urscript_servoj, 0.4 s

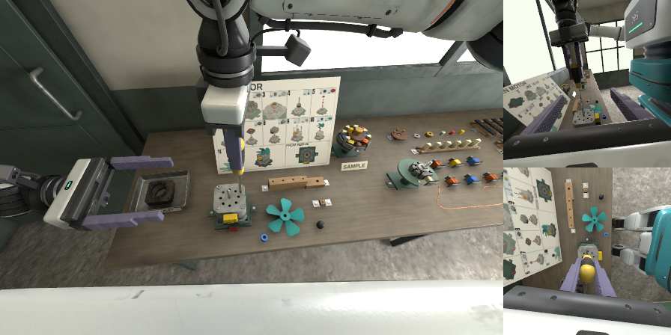R joints 107 10 -89 96 -73 92 3, 379 24 1067, 0 0 -100, -99 11 0, 29. L joints 53 89 -86 116 0 57 -123, 328 177 1038, 9 -99 -6, -100 -9 0, 113. Torso joints 393. Base. Head -1 54. Camera 143 -1 1353, 59 -1 -81, -2 -100 0
servoj([1.8645, 0.1706, -1.5478, 1.6795, -1.2701, 1.6112, 0.0568]) # right
rq_move(198) # right
servoj([0.9298, 1.5522, -1.5027, 2.0179, 0.0002, 0.9974, -2.1411]) # left
rq_move(31) # left
set_torso([0.393])
set_base([0.000, 0.000, 0.0000])
set_head([-0.0171, 0.9417])

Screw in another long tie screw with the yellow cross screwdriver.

servoj([1.7950, 0.1451, -1.4920, 1.5811, -1.3462, 1.6786, -0.9276]) # right
rq_move(255) # right
servoj([0.9286, 1.5512, -1.5036, 2.0165, 0.0007, 0.9983, -2.1434]) # left
set_base([0.000, 0.000, -0.0004])
set_head([-0.0169, 0.9406])
